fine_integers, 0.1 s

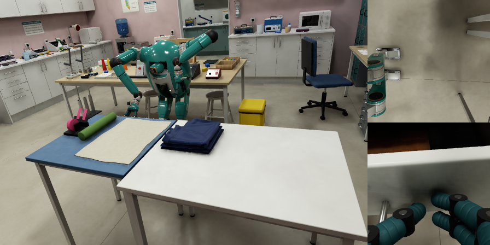R 555 -92 722, 78 0 -63, -1 -100 -1, 5, tips 0 -12 145, 12 11 146, -12 11 147. L 344 274 889, 0 0 -100, 100 1 0, 126, tips 0 75 146, 12 -74 147, -12 -74 147. Base. Camera 2002 1043 1476, -83 -38 -41, -38 92 -10
55456,-9232,72240,-28244,163,-13563,521,0,-1167,14536,1151,1056,14638,-1151,1072,14687,34354,27406,88912,22141,22279,50,12610,0,7515,14594,1152,-7406,14695,-1152,-7415,14688,0,0,0

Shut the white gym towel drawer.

56092,-9301,72240,-28256,167,-13562,687,0,-1219,14602,1151,1308,14739,-1151,1107,14700,34397,27400,88929,22139,22279,51,12564,0,7504,14600,1151,-7396,14702,-1151,-7404,14696,0,-16,0
